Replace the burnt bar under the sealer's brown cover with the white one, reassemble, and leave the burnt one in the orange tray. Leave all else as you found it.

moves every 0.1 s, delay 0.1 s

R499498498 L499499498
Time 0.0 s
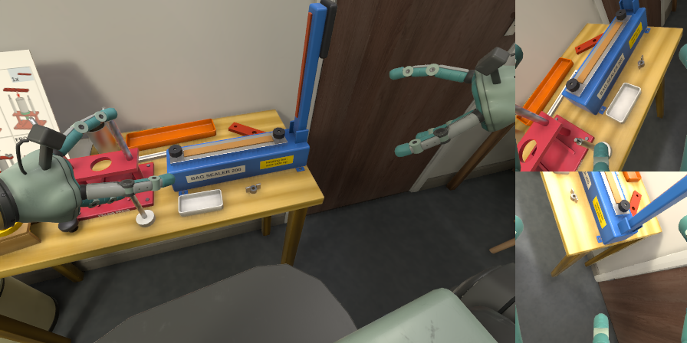C547 R566566341431562537544495589142t500418647i571541647m429541647e632580278 L449572320551540576585488449142t500582647i571459647m429459647e367583244 E478547

R499496498 L499496499
R499490498e500490501 L499490499e500492500
R500481499e500481501 L500481499e500483501
R500471499e500472502 L500472498e500474501
R500467498e500469503 L500468498e500470502
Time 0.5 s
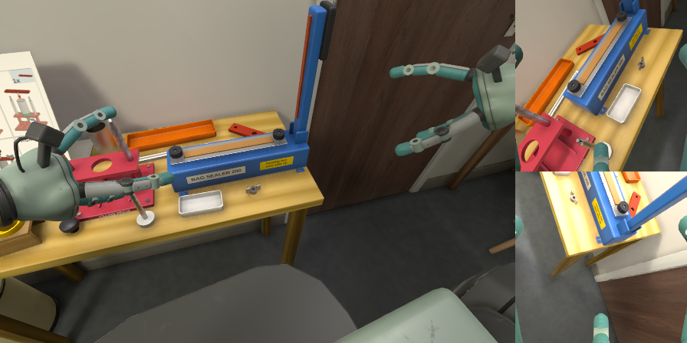C548 R566565341431562537544496589142t500418647i571541647m429541647e633578278 L449572321551540576585488449142t500582647i571459647m429459647e367581245 E478547

R499468498e500470502 L500469498e500471501
R499470498e500471501 L499470499e500472501
R499472499e500472500 L499472499e500474500
R499474498e500474499 L499474499e500475499
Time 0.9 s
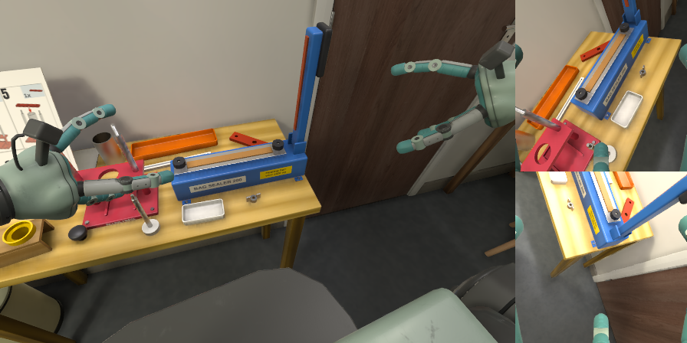C547 R566564341431562537544496589142t500418647i571541647m429541647e633577279 L449571321551540576585488449142t500582647i571459647m429459647e367581245 E478547

R500479498e499477497 L500479498e501479497
R500487498 L500487498
hold
hold
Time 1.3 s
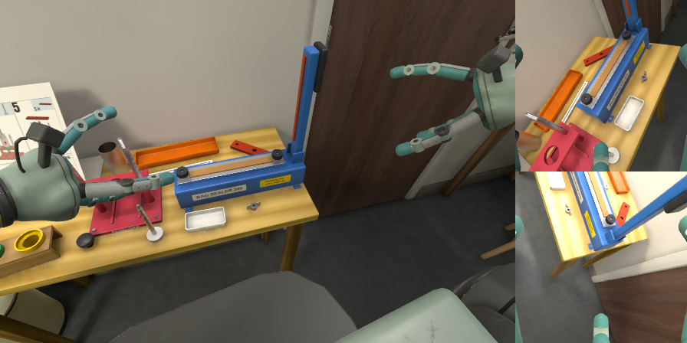C547 R566566341431562537544496589142t500418647i571541647m429541647e633580278 L449572320551540576585488449142t500582647i571459647m429459647e367583244 E478547

hold
hold
hold
E501500
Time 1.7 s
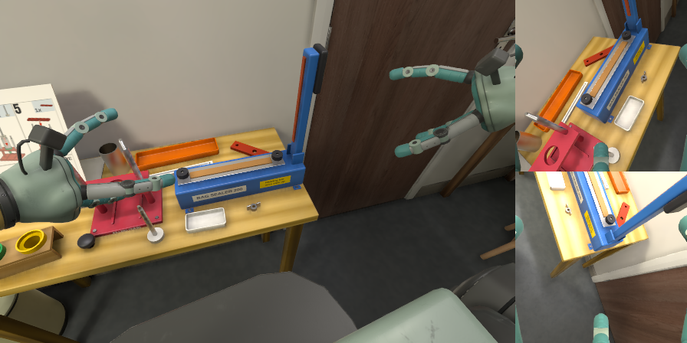C548 R566566341431562537544496589142t500418647i571541647m429541647e632580278 L449573320551540576585488449142t500582647i571459647m429459647e367583244 E478547

E516501
E544503
E579506
E606508
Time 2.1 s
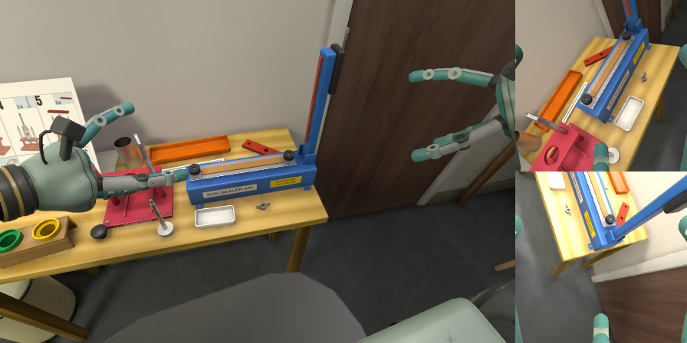C548 R581566331437562546556496582142t500418647i571541647m429541647e638580259 L462572327561540568577488438142t500582647i571459647m429459647e370583263 E486548

E618508
E611508
E585506
E551504
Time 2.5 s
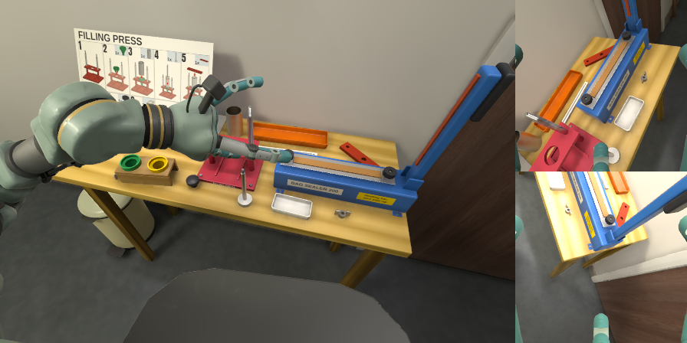C550 R617565285464562570587496549142t500418647i571541647m429541647e636579195 L509572334585540534542488410142t500582647i571459647m429459647e398582318 E512550

hold
hold
hold
hold
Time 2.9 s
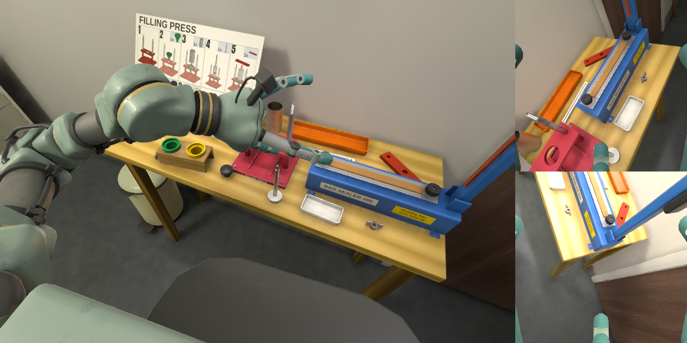C550 R621565275470562572591496541142t500418647i571541647m429541647e633579184 L517571333588540527534488407142t500582647i571459647m429459647e405582326 E517550

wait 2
B501498499
B505490494
B511476485
B517462477
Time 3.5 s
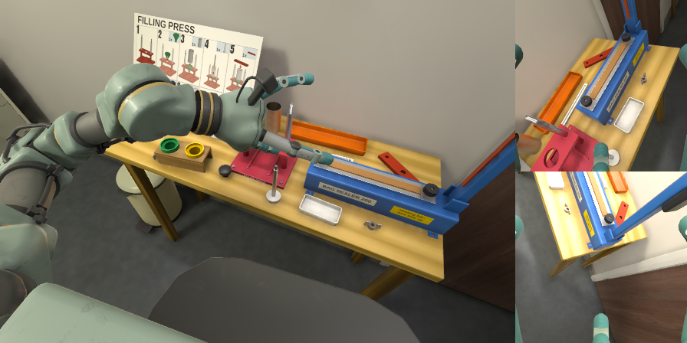C550 R622564275471563572591495541142t500418647i571541647m429541647e636579184 L518571333588539527534488407142t500582647i571459647m429459647e409582326 E517550

B522452471
B525446468
B525444467
B523448469
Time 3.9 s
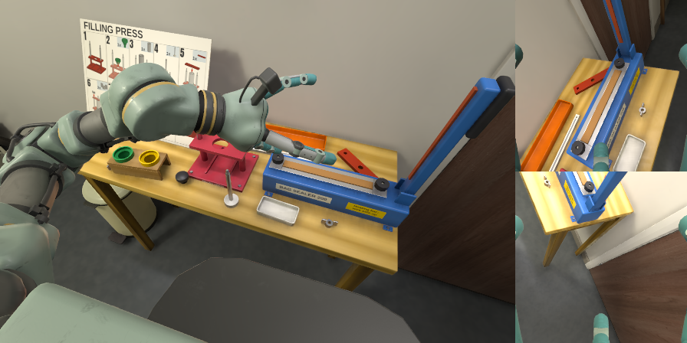C550 R621566275470562572591496541142t500418647i571541647m429541647e632579183 L518572333587541526534488407142t500582647i571459647m429459647e405582325 E517550

B519456473
B514468479
B509481488
hold
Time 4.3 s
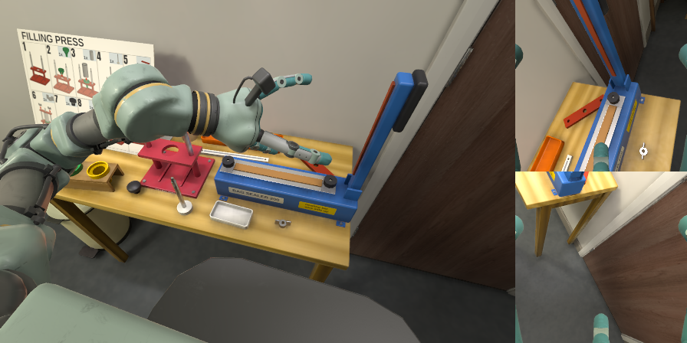C550 R619565275470562572591496541142t500418647i571541647m429541647e630579184 L516571332587541527534488407142t500582647i571459647m429459647e401582325 E517550

hold
hold
hold
hold
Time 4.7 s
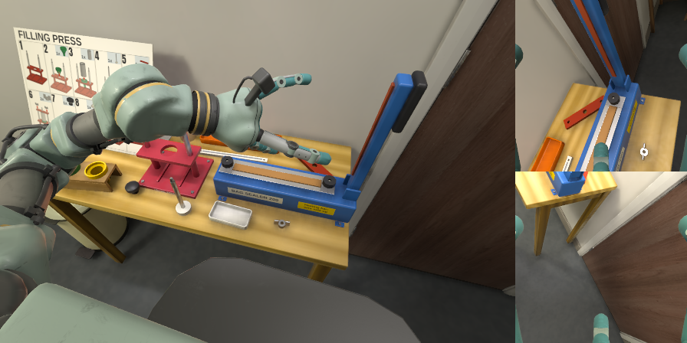C550 R621564275471563572591495541142t500418647i571541647m429541647e634579184 L517571333588540527534488407142t500582647i571459647m429459647e406582325 E517550

hold
hold
L498499499
hold
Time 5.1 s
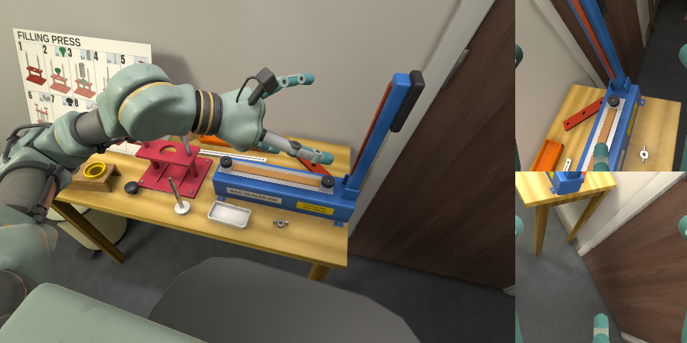C550 R621565275470562572591496541142t500418647i571541647m429541647e632579184 L517571333588540527534488407142t500582647i571459647m429459647e405582326 E517550

hold
hold
hold
hold
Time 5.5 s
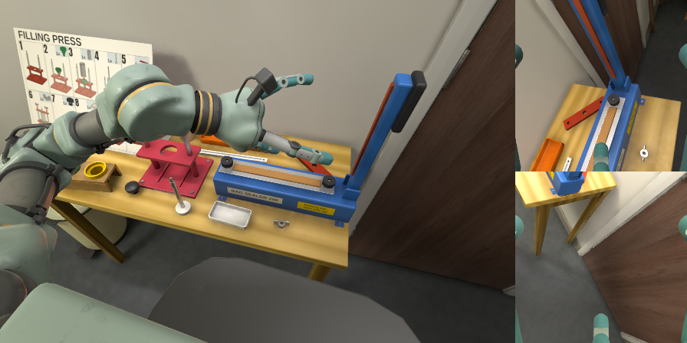C550 R621565275470562572591495541142t500418647i571541647m429541647e633579184 L517571333588540527534488407142t500582647i571459647m429459647e406582326 E517550

L500499499499500500500
L500500499497499500500
L502502498494499500500e503497503
L505505497490498500500e505495505
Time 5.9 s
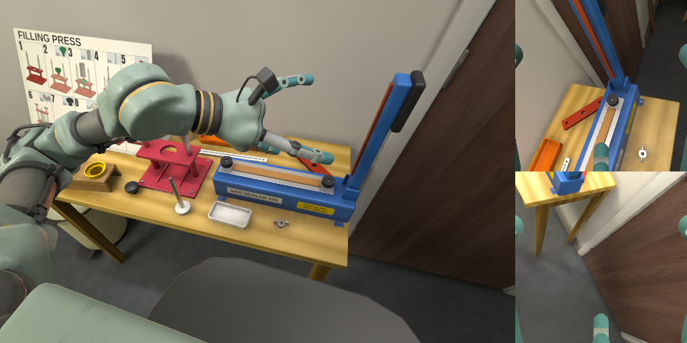C550 R621565275470562572591496541142t500418647i571541647m429541647e633579184 L518572333587541526535485407142t500582647i571459647m429459647e406582326 E517550

L509507496486497500500e507492507
L511509495482496501500e510490509
L513511495479494502500e512486512
L514514495476492503500e514485513
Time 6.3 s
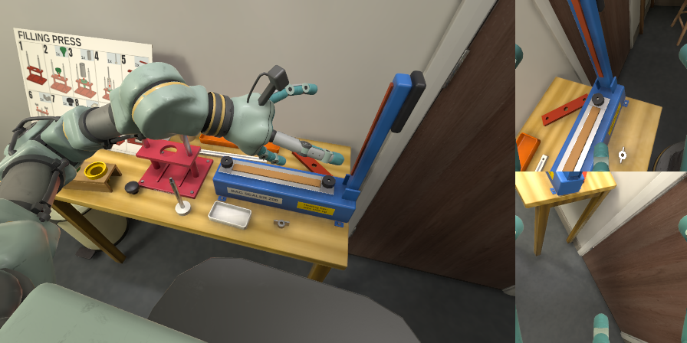C550 R621565275470562572591496541142t500418647i571541647m429541647e633579184 L522576331586547521539468414142t500582647i571459647m429459647e409579329 E517550

L514517495473490504500e516483513
L514518494471488505500e516480514
L513521495470486506500e517476513
L512523496469483507500e519475513
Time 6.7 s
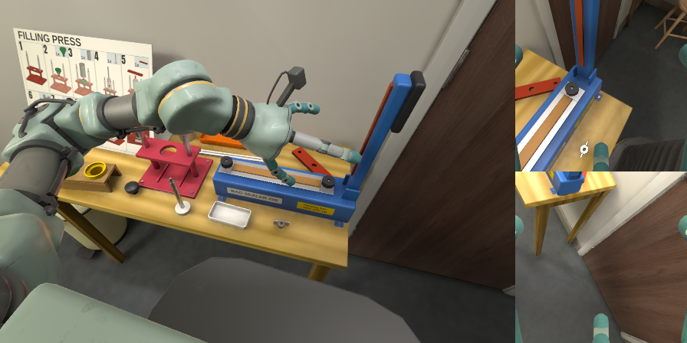C550 R621565275470562572591496541142t500418647i571541647m429541647e633579184 L527582330581557515552445435142t500582647i571459647m429459647e415572334 E517550

L510525498469480509500e519471513
L506526501470477511500e521470512
L503527503471474512500e521467511
L499526506473471512500e520466509
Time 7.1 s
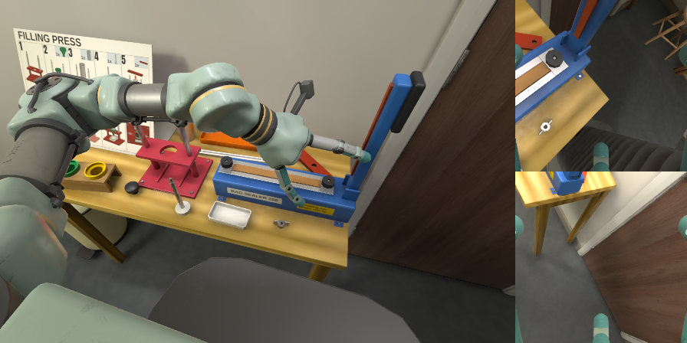C550 R621565275470562572591496541142t500418647i571541647m429541647e632579184 L530592330569571511571435473142t500582647i571459647m429459647e421562338 E517550

L495526510475468512500e518463508
L491524514478466512500e517462506
L487523516480465512500e518463504
L485519519483464511500e517462502
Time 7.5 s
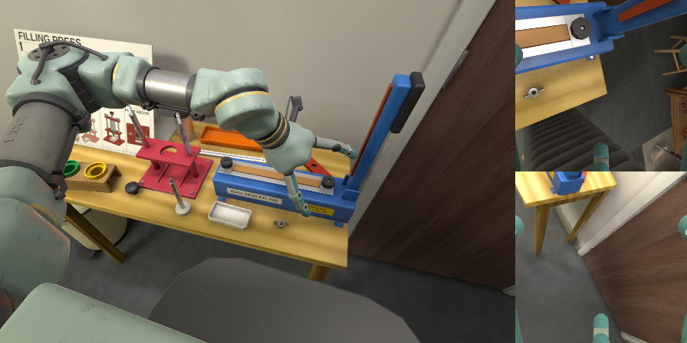C550 R621566275470562572591496541142t500418647i571541647m429541647e632579184 L527602334553584513581445521142t500582647i571459647m429459647e427550340 E517550

L482517521486464510500e514466501
L480514523489464509500e514466499
L478509524492466508500e513468498
L478508523495468507500e513470497
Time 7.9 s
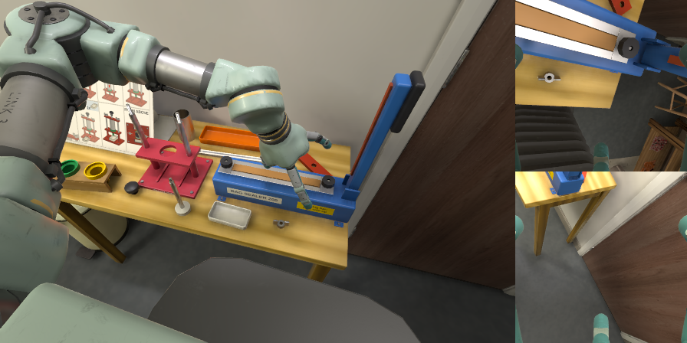C550 R621565275470562572591496541142t500418647i571541647m429541647e632579184 L521608342537591519569460561142t500582647i571459647m429459647e431537340 E517550

L479505522497471506500e510475497
L481502519498475504500e509479497
L482500517499478503500e506482497
L485499513500483502500e506486497
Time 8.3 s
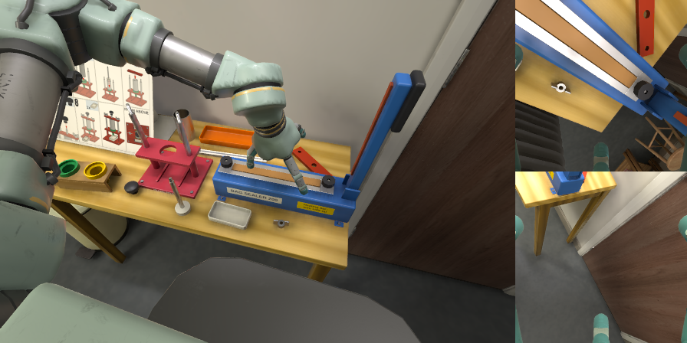C550 R621565275470562572591496541142t500418647i571541647m429541647e632579184 L514609350524594525548466581142t500582647i571459647m429459647e434530339 E517550

L489499510500487502500e505490498
L493499506e504495499
Le503497500
L498499500500499500500
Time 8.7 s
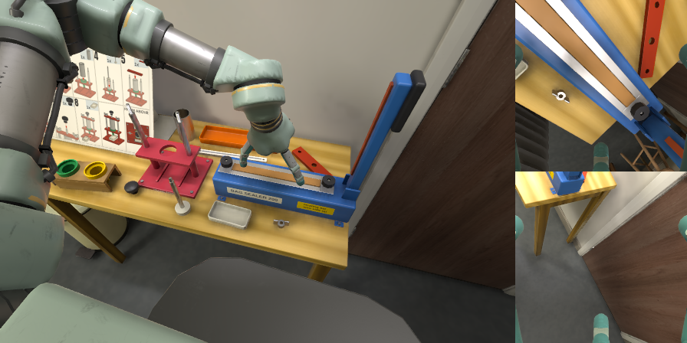C550 R621565275470562572591496541142t500418647i571541647m429541647e632579184 L511609353519594528539467586142t500582647i571459647m429459647e435526338 E517550

hold
hold
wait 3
L498498498
L497498498
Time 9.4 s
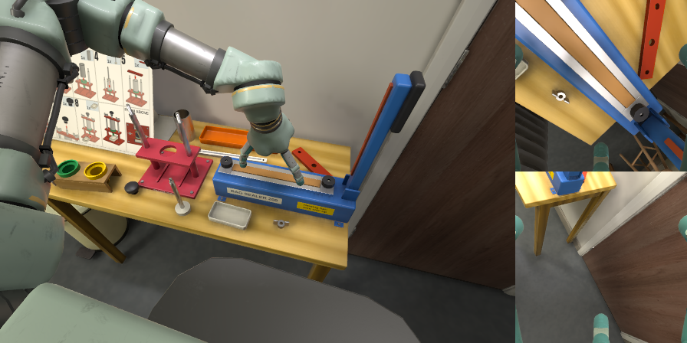C550 R621565275470562572591496541142t500418647i571541647m429541647e632579184 L511610353519594528538467586142t500582647i571459647m429459647e435527338 E517550

hold
hold
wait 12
R498499500
R497500501
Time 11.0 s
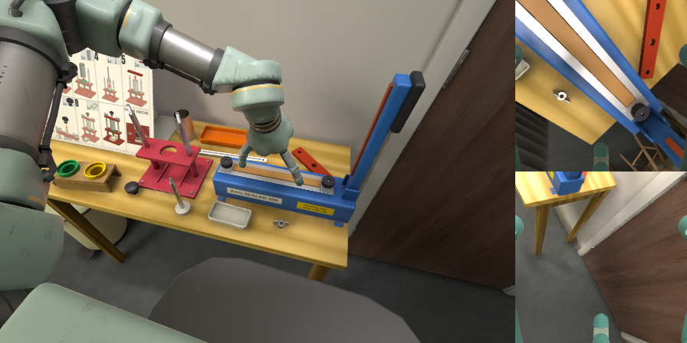C550 R621565275470562572591496541142t500418647i571541647m429541647e632579184 L511609352519594528538467586142t500582647i571459647m429459647e434526338 E517550

R496502502500499501500
R496504503e501505506
R495506504499499502500e501507508
R494508506499499502500e501508510
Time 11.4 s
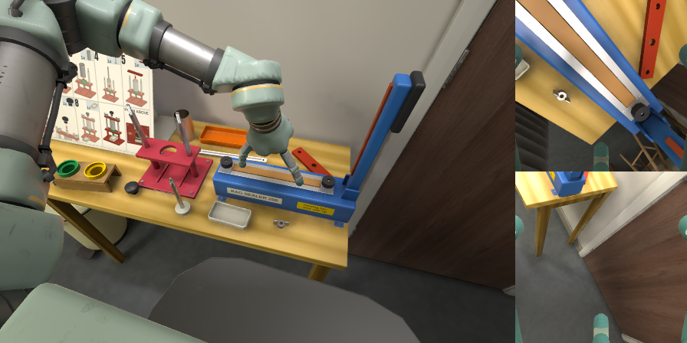C550 R620566276469562572591496542142t500418647i571541647m429541647e632579184 L511609352519594528538467586142t500582647i571459647m429459647e434526338 E517550

R493509507499498502500e501507510 L499498499
R491510509499497502500e501509511
R489511510499497503500e501511513
R487512512499496503500e502509515
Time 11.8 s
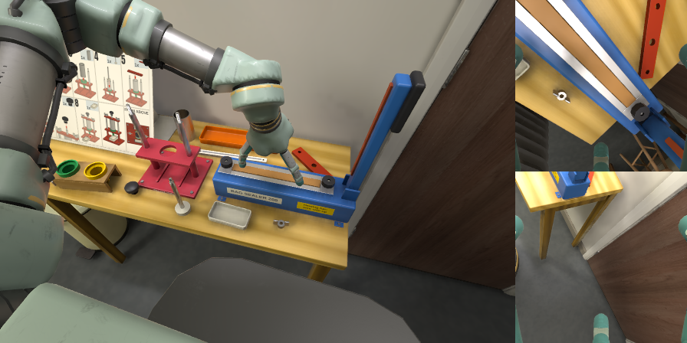C550 R617571279465562570589500545142t500418647i571541647m429541647e633584189 L511609352519594528538467586142t500582647i571459647m429459647e434526338 E517550

R486513514498496503500e502511517
R484514516498495503500e502511520
R482514517498495503500e502511522
R479514518498494503500e501512524
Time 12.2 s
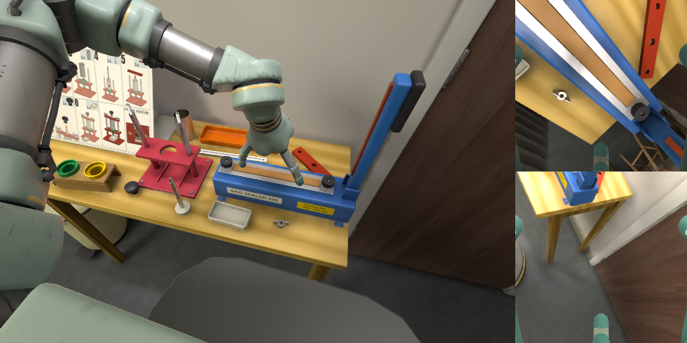C550 R612576285459562566587505550142t500418647i571541647m429541647e633587195 L511609352519594528538467586142t500582647i571459647m429459647e434526338 E517550

R476514519498493502500e502511526
R474513521498492501500e502509529
R471513521498491501500e502509531
R469512522498491500500e502507533
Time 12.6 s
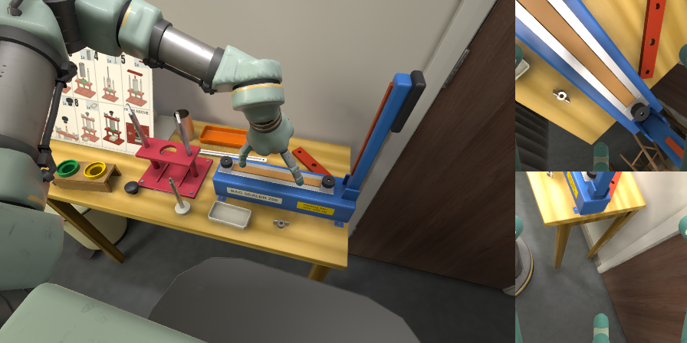C550 R604581292452563561582508557142t500418647i571541647m429541647e634591204 L511609352519594528538467586142t500582647i571459647m429459647e434526338 E517550

R467511522498490500500e502505534
R465510522498489499500e501504538
R464509521498489498500e501501539
R463509520498489496500e501499539
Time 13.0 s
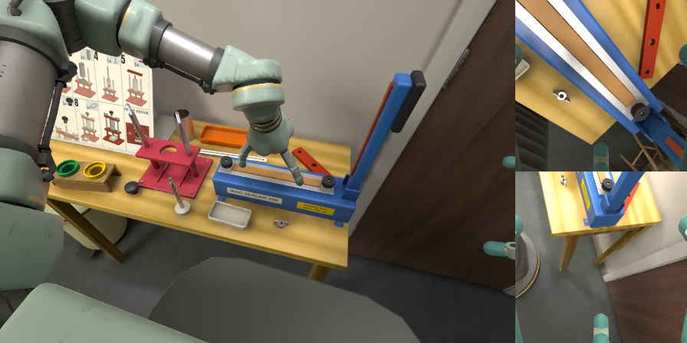C550 R593585299445565552574509567142t500418647i571541647m429541647e634592216 L511609352519594528538467586142t500582647i571459647m429459647e434526337 E517550

R462508518498488495500
R462507517497488494500
R462507515497488493500e500490542
R463507514497488492500e499487542
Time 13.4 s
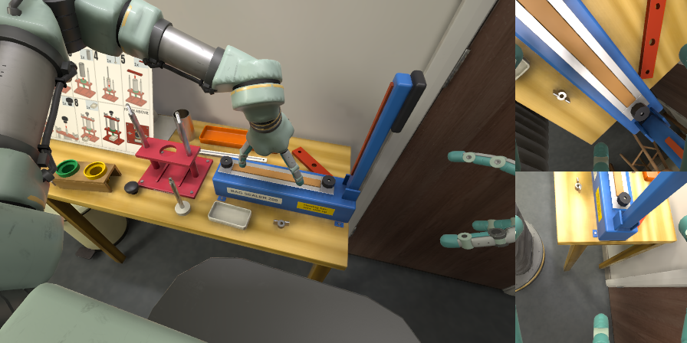C550 R580589306443571542564507576142t500418647i571541647m429541647e635590230 L511609352519594528538467586142t500582647i571459647m429459647e434526337 E517550

R465507512498488491500e499483539
R467506510498488490500e498481539
R469507508498489489500e498479537
R472507506498489488500e497476537
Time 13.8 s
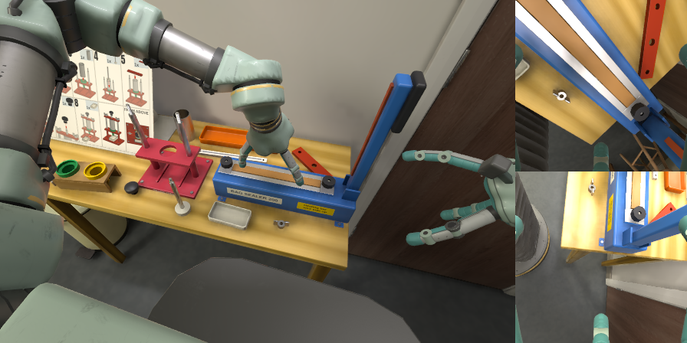C550 R570592309446577533555503584142t500418647i571541647m429541647e635586240 L511609352519594528538467586142t500582647i571459647m429459647e435526337 E517550

R476508504498490487500e497475534
R480508503498491486500e497473531
R484508502499491486500e496472528
R488508501499492486500e495471526
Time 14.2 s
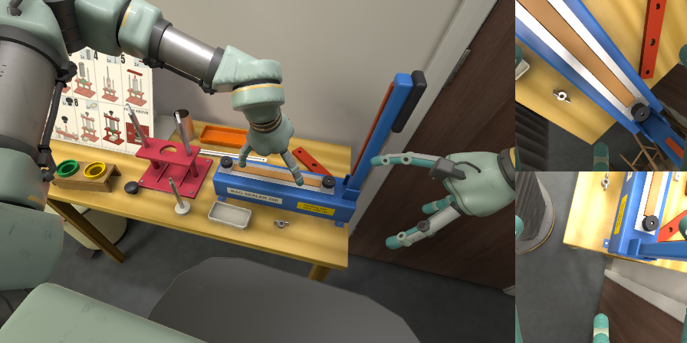C550 R562595311457587524543497590142t500418647i571541647m429541647e633575254 L511609352519594528538467586142t500582647i571459647m429459647e435526337 E517550

R492508501499493486500e496469523
R495507500499494485500e494470523
R499506500499495485500e496470519
R501505500499496486500e496471516
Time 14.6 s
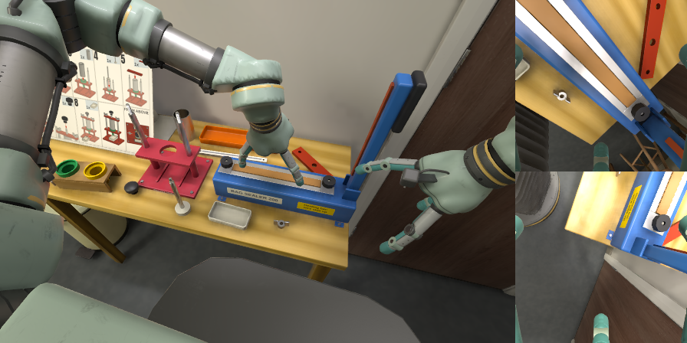C550 R560598311471594520535491593142t500418647i571541647m429541647e632564261 L511609352519594528538467586142t500582647i571459647m429459647e435526337 E517550

R504505499499496487500e496472513
R505504499499497487500e496474512
R507504499499497488500e494475511
R507503499500498489500e495477509
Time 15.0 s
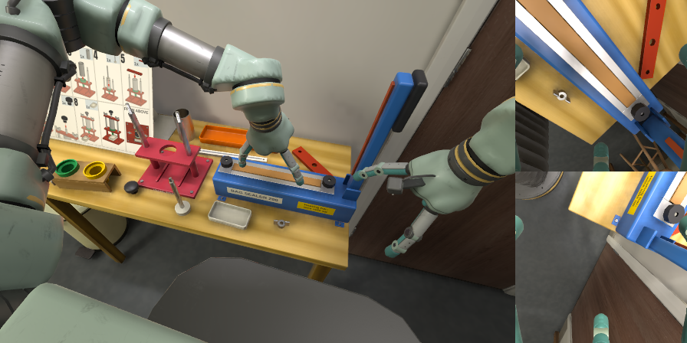C550 R562600311483597518530488595142t500418647i571541647m429541647e631556264 L511608352519594528538467586142t500582647i571459647m429459647e435526337 E517550

R508501499500498490500e495479507
R508501499500499491500e497483505
R508501499500499492500e496486505
R507500499500500493500e498486503
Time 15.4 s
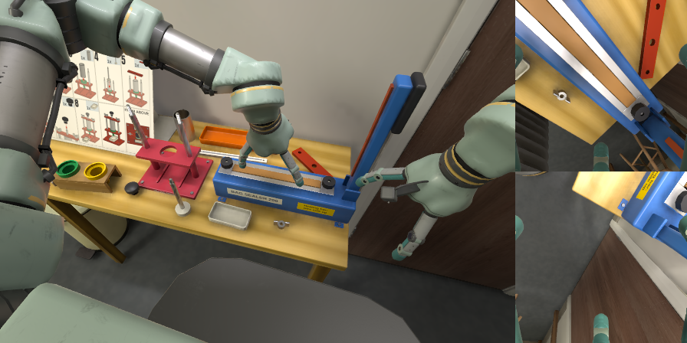C550 R566602311496598517526484595142t500418647i571541647m429541647e630548267 L511609352519594528538467586142t500582647i571459647m429459647e435526337 E517550

R506499499500500494500e498489503
R504499499500500496500e498490502
R502499499e499495501
R501499499500500499500
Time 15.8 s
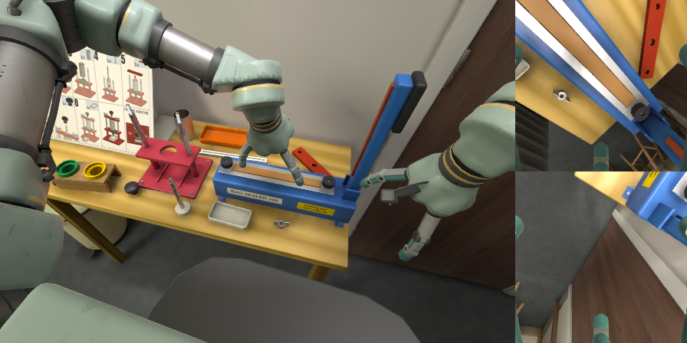C550 R568602311501598517525483595142t500418647i571541647m429541647e629544268 L511609352519594528538467586142t500582647i571459647m429459647e435526337 E517550

R500499499
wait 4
R498498498
hold
hold
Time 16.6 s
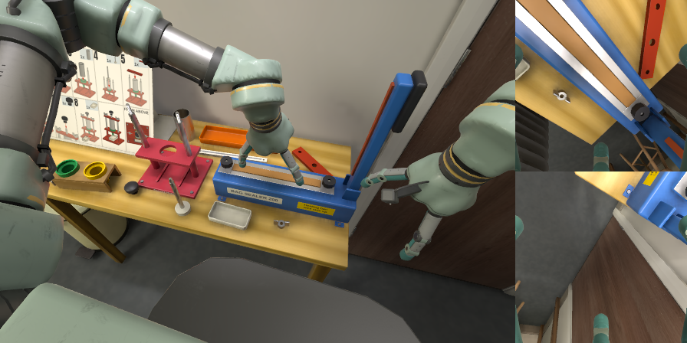C550 R568602311501598517525483595142t500418647i571541647m429541647e629544268 L511609352519594528538467586142t500582647i571459647m429459647e435526337 E517550

hold
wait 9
L503500500499499501500
L509501501498498503500
L518504503495496505500
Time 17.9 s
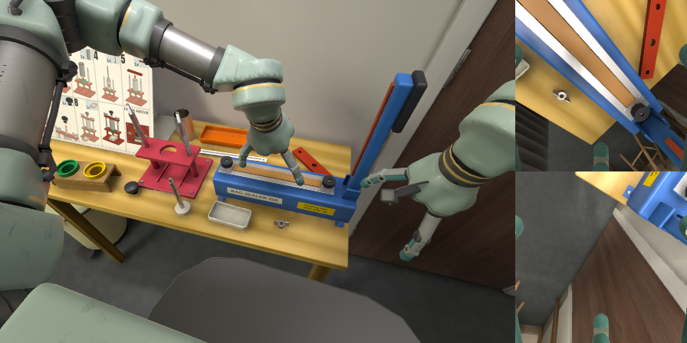C550 R568602311501598517525483595142t500418647i571541647m429541647e629544268 L512609352518595527538468587142t500582647i571459647m429459647e437526337 E517550

L525507504493494507500
L533511505490492509500
L536515505489491510500
L534519505489491510500
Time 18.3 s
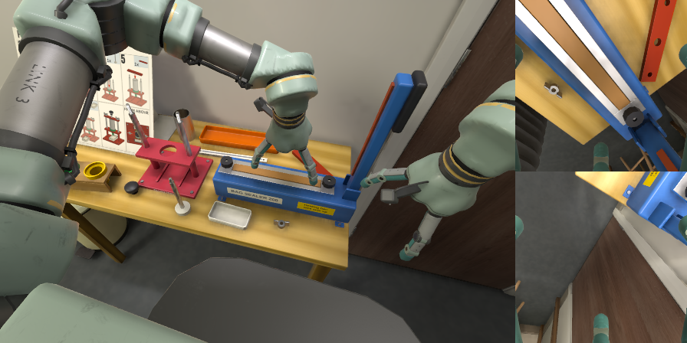C550 R568602311501598517525483595142t500418647i571541647m429541647e629544268 L522613354506598518533481593142t500582647i571459647m429459647e453528339 E517550

L527522503490492509500
L517523502492494508500
L508522501495495506500
R498498499 L502519502497497503500
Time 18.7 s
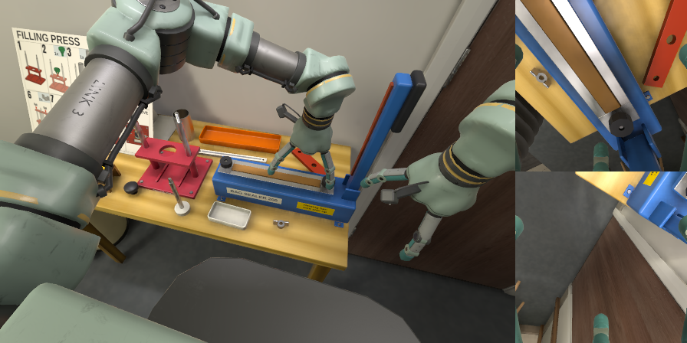C550 R568602311501598517525483595142t500418647i571541647m429541647e628544268 L529621355495600507526494596142t500582647i571459647m429459647e467535338 E517550

L499516501
L499510501
hold
hold
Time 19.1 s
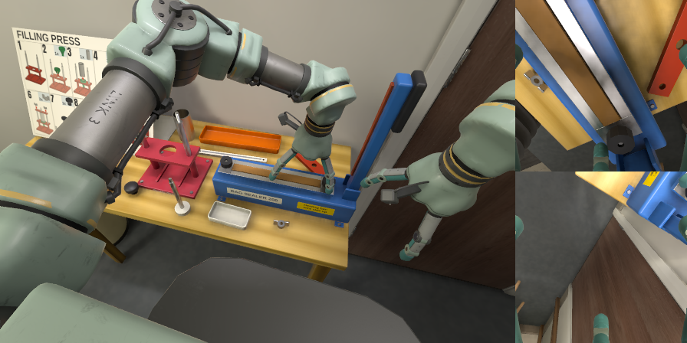C550 R568602311501598517525483595142t500418647i571541647m429541647e629544268 L529626355494600506525496597142t500582647i571459647m429459647e469539339 E517550

hold
L507498503
L514498507
L517498513
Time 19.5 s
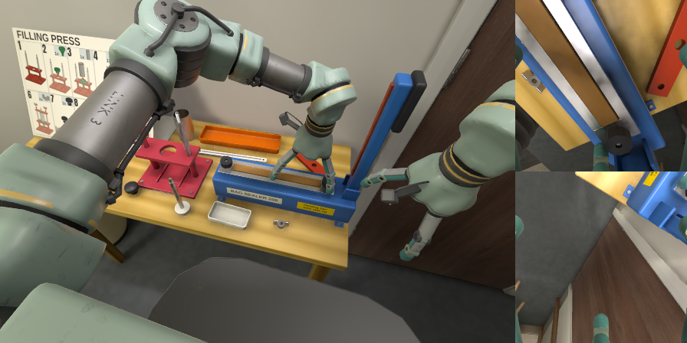C550 R568602311501598517525483595142t500418647i571541647m429541647e629544268 L532626356494600506525496597142t500582647i571459647m430458647e471539338 E517550

L514498516
L506498520501500500500m499503500
L499498520m501505501
L490498518m502505502
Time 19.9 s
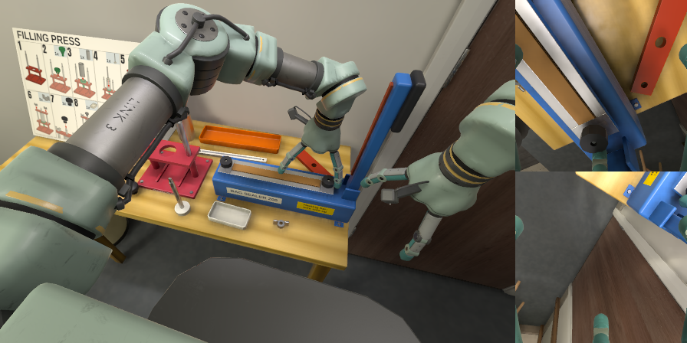C550 R568602311501598517525483595142t500418647i571541647m429541647e628544268 L535626362494600506526496597142t500582647i571459647m425456644e476541337 E517550

L485498514m505505503
L480498507m507504503
L478498501m509503504
L480499492
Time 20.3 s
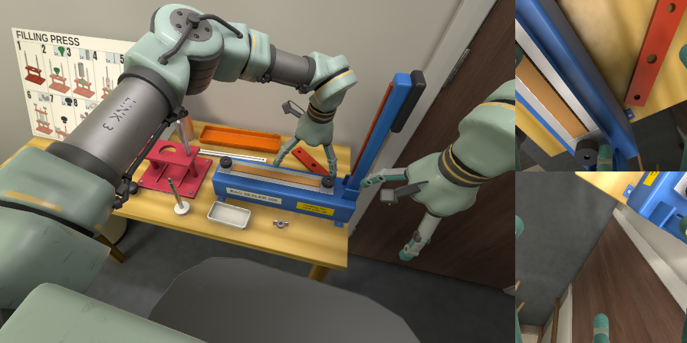C550 R568602311501598517525483595142t500418647i571541647m429541647e628544268 L530625366494600507524495597142t500582647i571459647m426465646e472541338 E517550

L483499486m507496502
L489499480m505493501
L496500478m501491499
L504499479m497492498
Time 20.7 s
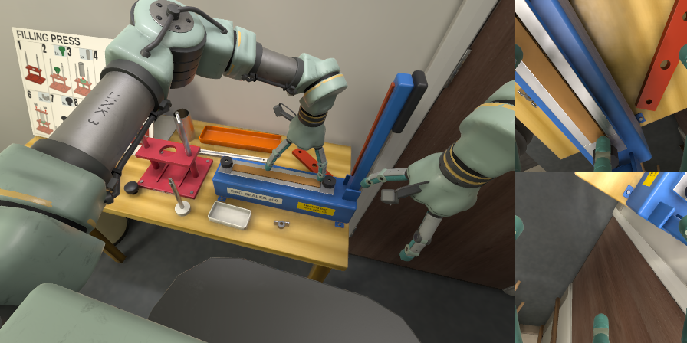C550 R568601311501598517525483595142t500418647i571541647m429541647e629544267 L527625361494600507525495597141t500582647i571459647m438464650e468539339 E517550

L512499482m493492496
L517499489m490494496
L521499496m489495495
L519499505m490496496
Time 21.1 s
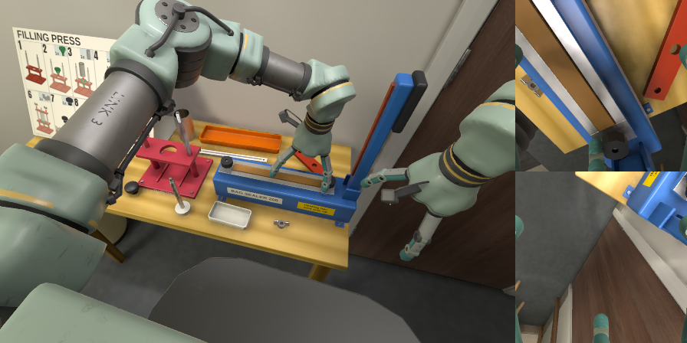C550 R568601311501598517525483595142t500418647i571541647m429541647e629544268 L531626358494600506526495597142t500582647i571459647m434453647e472540338 E517550

L516498512m492500497
L508498517m495502499
L501498519m497504500
L491498518m499506501
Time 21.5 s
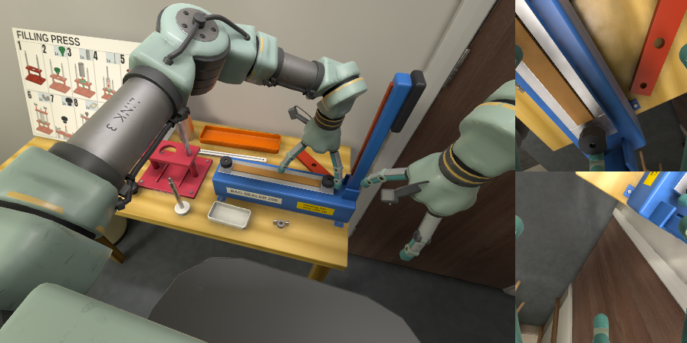C550 R568602311501598517525483595142t500418647i571541647m429541647e628544268 L535626362494600506526496597142t500582647i571459647m425452643e476542337 E517550

L485498515m501508502
L479498509m504508503
L477498501m507506504
L477498492m508505504
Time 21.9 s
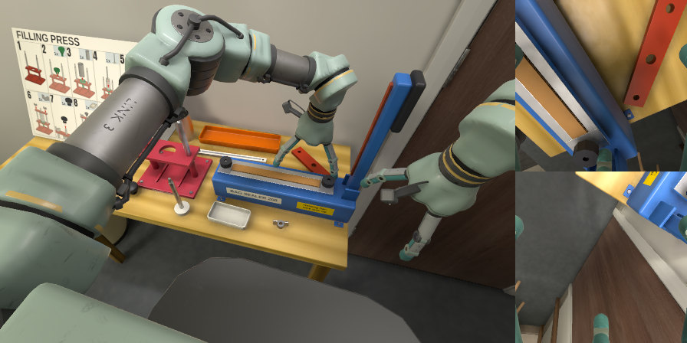C550 R568602311501598517525483595142t500418647i571541647m429541647e628544268 L531625367494600506525495597142t500582647i571459647m421461644e474542338 E517550

L481499485m509500503
L488500479m507496502
L496500476m504493501
L506499477m499494499
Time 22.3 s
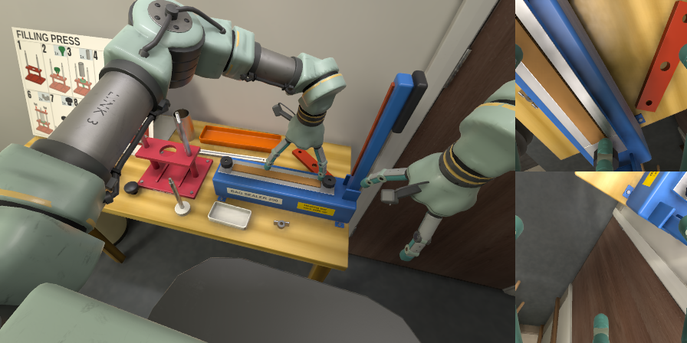C550 R568601311501598517525483595142t500418647i571541647m429541647e629544267 L526625362494600507525495597142t500582647i571459647m435466650e467539339 E517550

L513499481m495492498
L519499488m491492496
R500499499 L522500496m489495496
L521499505m489496496
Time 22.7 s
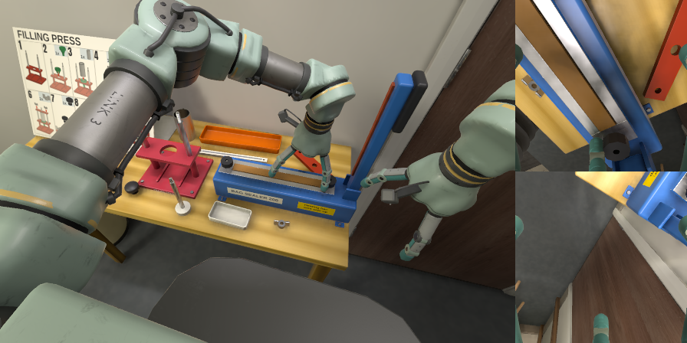C550 R568601311501598517525483595142t500418647i571541647m429541647e629544268 L531626357494600506526496596142t500582647i571459647m434454648e472540338 E517550

L517499512m492499497
L509498518m495502498
L500498520m498504500
L491498518m500506501
